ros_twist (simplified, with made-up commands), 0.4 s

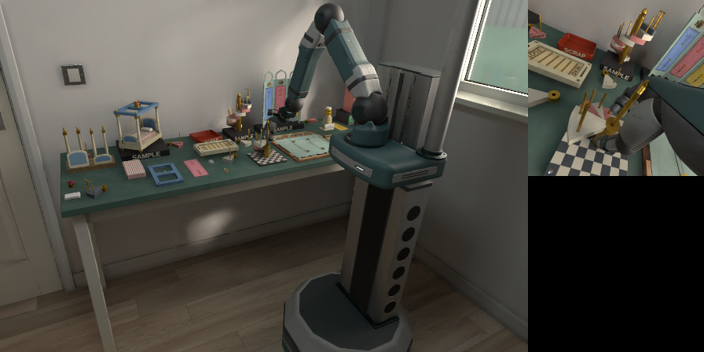R 187 -490 896, 29 -6 -96, -17 -99 1, 45, tips 16 16 124, 21 76 125, 4 77 125. Base. Camera 862 896 1479, -39 -81 -45, -91 42 3

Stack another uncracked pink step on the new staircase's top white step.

twist: {linear: {x: 0.000, y: 0.000, z: 0.038}, angular: {x: 0.00, y: 0.00, z: 0.00}}
gripper: {position: 0.046}
thumb: {thumb_x: 0.000, thumb_y: 0.000, thumb_z: 0.000}
index: {index_x: 0.000, index_y: 0.000, index_z: 0.000}
middle: {middle_x: 0.000, middle_y: 0.000, middle_z: 0.000}
cmd_vel: {linear: {x: 0.000, y: 0.000}, angular: {z: 0.000}}
